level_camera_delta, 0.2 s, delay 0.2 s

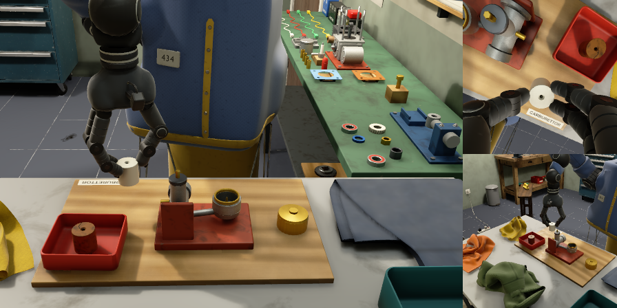R -171 437 743, 0 100 0, -90 0 -45, 28, tips 0 -26 176, 15 24 178, -15 25 178. Camera 563, 2 49 87, 100 -3 0

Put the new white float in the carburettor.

R574448486500488500485t500509497i500492498m500494498
